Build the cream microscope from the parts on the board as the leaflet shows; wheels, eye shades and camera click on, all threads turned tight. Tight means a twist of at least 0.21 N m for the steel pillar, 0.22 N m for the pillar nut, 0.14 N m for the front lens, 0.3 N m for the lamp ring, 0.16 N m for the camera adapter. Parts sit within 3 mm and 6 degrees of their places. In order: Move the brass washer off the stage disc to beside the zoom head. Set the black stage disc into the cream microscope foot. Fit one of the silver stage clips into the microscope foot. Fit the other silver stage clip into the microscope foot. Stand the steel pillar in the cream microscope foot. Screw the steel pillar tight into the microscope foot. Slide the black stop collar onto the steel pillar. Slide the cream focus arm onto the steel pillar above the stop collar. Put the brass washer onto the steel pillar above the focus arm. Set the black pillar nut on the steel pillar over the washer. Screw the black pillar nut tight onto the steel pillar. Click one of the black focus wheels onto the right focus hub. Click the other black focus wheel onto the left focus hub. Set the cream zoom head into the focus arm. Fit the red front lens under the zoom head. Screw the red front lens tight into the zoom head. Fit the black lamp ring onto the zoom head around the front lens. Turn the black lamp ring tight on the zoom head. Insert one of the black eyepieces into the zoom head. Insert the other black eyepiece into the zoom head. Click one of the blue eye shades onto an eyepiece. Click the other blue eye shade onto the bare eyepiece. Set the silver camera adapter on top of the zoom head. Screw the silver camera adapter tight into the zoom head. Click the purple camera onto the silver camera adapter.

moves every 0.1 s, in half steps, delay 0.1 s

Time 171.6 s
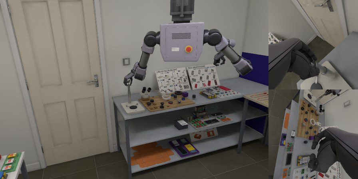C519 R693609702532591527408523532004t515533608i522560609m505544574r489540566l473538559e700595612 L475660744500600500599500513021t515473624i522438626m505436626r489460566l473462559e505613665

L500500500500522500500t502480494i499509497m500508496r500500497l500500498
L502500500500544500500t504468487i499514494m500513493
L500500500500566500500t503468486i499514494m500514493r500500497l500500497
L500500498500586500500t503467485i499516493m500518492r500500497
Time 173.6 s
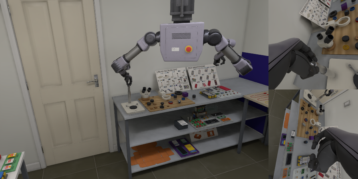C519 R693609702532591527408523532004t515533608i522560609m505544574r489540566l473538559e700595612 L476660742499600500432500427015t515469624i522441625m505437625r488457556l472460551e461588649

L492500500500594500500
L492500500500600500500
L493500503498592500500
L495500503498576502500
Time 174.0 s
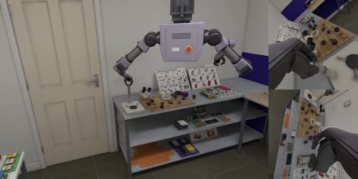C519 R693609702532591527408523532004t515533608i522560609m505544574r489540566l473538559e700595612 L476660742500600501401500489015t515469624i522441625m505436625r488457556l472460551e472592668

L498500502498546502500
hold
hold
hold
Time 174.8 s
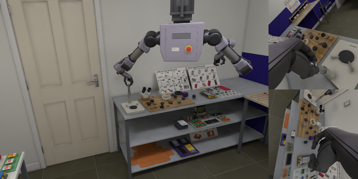C519 R693609702532591527408523532004t515533608i522560609m505544574r489540566l473538559e700595612 L475660742500600500400500507018t515470624i522440625m505435625r488457556l472460551e477592674

L500502502502468502500t500500499i500499500m500499500
L502502502502440502500t500501500i500499500m500499500
L502500500500416500500t500504500i500496500m500496500
L502500502500402498500t500507500i501491499m500494499r500502504l500502504
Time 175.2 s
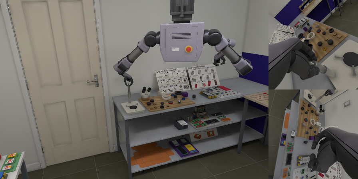C519 R693609702532591527408523532004t515533608i522560609m505544574r489540566l473538559e700595612 L476660742499600499406498467022t515472624i522436626m505433625r488457556l472460551e468591661

L502500502502402498500t500505500i501491499r500501505l500501504
L504500501502410498500t500502500m500499500r500501505l500501504
L506500501502412498500i500499501r500501506l500501505
L505498503504414499500t500499501i500502501r500501505
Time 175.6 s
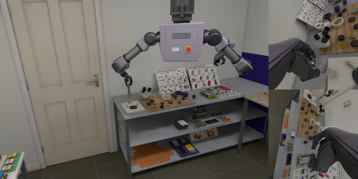C519 R693609702532591527408522532004t515533608i522560609m505544574r489540566l473538559e700595612 L476660743499600498449498414033t515477624i523428625m505429625r488459561l473461556e461589645

L504498503504414499500r500501504l500501504
L501500504502408500500
L501500504502400500500
L501500504502396502500r500500501
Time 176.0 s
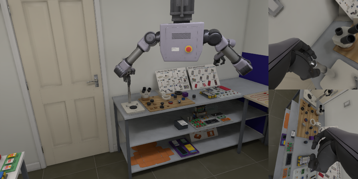C519 R693609702532591527408523532004t515533608i522560609m505544574r489540566l473538559e700595612 L476660743501600500516499401031t515476625i523430626m505430625r489460565l473462559e471600638

L499500506502394502500
L497500505502392502500
L497500504500394502500
L498500502498392502500
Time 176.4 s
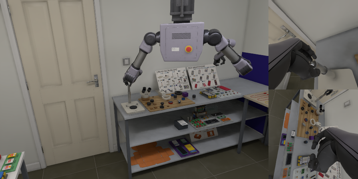C519 R693609702532591527408523533004t515533608i522560609m505544574r489540566l473538559e700595612 L476660744501600501582500442031t515476625i523430626m505430625r489460566l473462560e491613646

L498500502498394502500
L498498502500406502500
L500498500499422504500
L500500500497456504500
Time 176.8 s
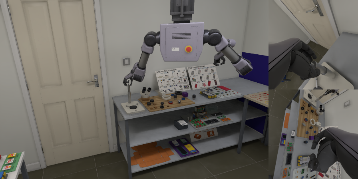C519 R693609702532591527408523533004t515533608i522560609m505544574r489540566l473538559e700595612 L475660744500600501600500507031t515476625i523430626m505430625r489460566l473462560e504614663

L500500500498484502500
hold
hold
L500500500498500500500t500497500i500503500m500501500
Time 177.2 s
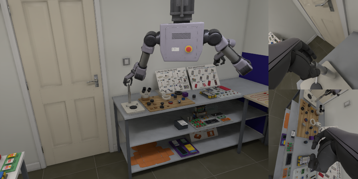C519 R693609702532591527408523532004t515533608i522560609m505544574r489540566l473538559e700595612 L475660744500600500599500514031t515476625i523430626m505430625r489460566l473462560e506613665

L500500500498502498500t500494500i499506500m500505500
Lt500494500i499506500
L500500498500504500500t500494500i499507500m500505500
L500500498500508500500t500500499m500505500
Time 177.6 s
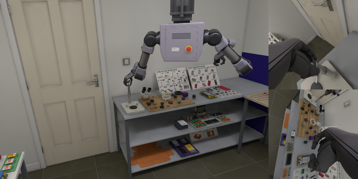C519 R693609702532591527408523533004t515533608i522560609m505544574r489540566l473538559e700595612 L475660744501600500599500513021t515472625i522437626m505435625r489460566l473462560e505613665

L500500500500516500500t500497499i500502499m500501500
L500500500500536500500t501488497i500505498m500504498r500500499l500500499
L502500498500560500500t502478494i499508497m500507497r500500497l500500497
L502502498500582500500t502471489i499513496m500512495
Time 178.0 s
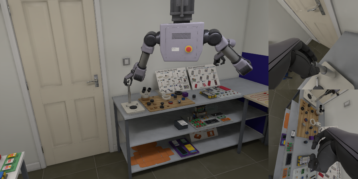C519 R693609702532591527408523532004t515533608i522560609m505544574r489540566l473538559e700595612 L476660744501600500599499486017t516470625i522439625m505436625r489460565l473462558e502614658

L500500498500598500500i499513495m500512495r500500497
L501500496500604500500t501474490r500500497l500500498
L501500496500606498500t500476491i499511496l500500498
L501500496500606498500t500478492i499510497m500511496r500500497l500500498
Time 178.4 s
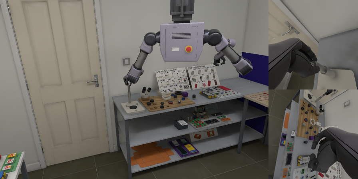C519 R693609702532591527408523532004t515533608i522560609m505544574r489540566l473538559e700595612 L476660744500600499561499421015t516468624i522440625m505436625r489460561l473462555e485610642

L499500496502604498500t500480493m500510496r500500497l500500498
L499500496502604498500t500481493i499509497m500509496l500499498
L499500496500598498500t500483495i499508498m500508497r500499497l500499498
L497500495498592498500t499484495i499507498l500499498
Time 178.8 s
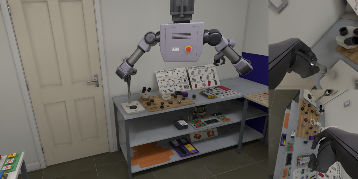C519 R693609702532591527408522532004t515533608i522560609m505544574r489540566l473538559e700595612 L477660743499600499489499401015t516468624i522440625m505436625r488459558l473462553e466595639

L496502497498586498500
L496502497500586498500t500485495m500508497r500499499l500499499
L495502497500586498500l500499499
L495502497498588498500t499486496i500506498m500507497r500498499
